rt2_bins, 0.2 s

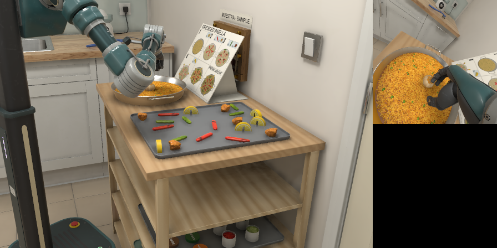R 428 -109 88, 0 0 -100, 63 78 0, 36, tips 15 21 125, 24 72 126, 6 72 126, -10 40 66, -21 39 59. Base. Camera -541 -1327 519, 64 66 -38, 72 -69 1

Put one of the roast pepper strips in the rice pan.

0 107 94 128 128 127 137 173 128 133 128 128 122 128 128 121 128 127 128 128 128 128 129 128 128 128
